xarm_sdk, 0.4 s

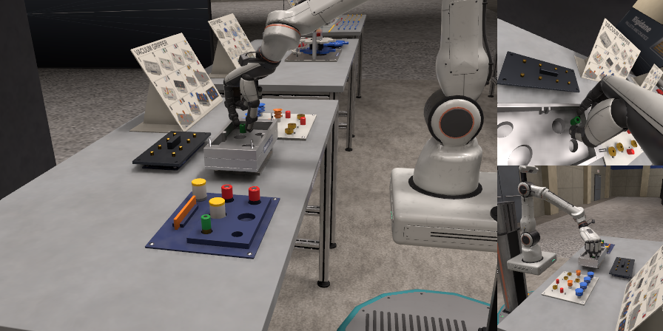R 587 -62 80, 3 -3 -100, 81 -59 4, 15, tips 21 41 177, 22 92 178, 9 62 103, -14 56 90, -30 55 83. Base. Camera 251 1203 468, 23 -90 -37, -97 -23 -4
arm.set_servo_cartesian([587.2, -62.5, 80.1, 177.5, 0.5, 54.1])
arm.set_gripper_position(92)
arm.move_thumb(21.3, 40.8, 176.8)
arm.move_index(21.6, 92.0, 177.7)
arm.move_middle(8.7, 61.6, 102.8)
arm.move_ring(-13.5, 55.8, 89.5)
arm.move_little(-30.5, 55.4, 82.5)
base.move(0.0, 0.0, 0.0)

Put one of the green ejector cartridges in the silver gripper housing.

arm.set_servo_cartesian([587.5, -62.2, 110.6, 177.5, 0.5, 54.1])
arm.set_gripper_position(103)
arm.move_thumb(21.2, 40.5, 176.8)
arm.move_index(21.0, 93.7, 177.7)
arm.move_middle(8.7, 61.6, 105.2)
arm.move_ring(-13.8, 56.9, 92.6)
arm.move_little(-30.1, 55.9, 84.5)
base.move(0.1, -0.1, 0.0)
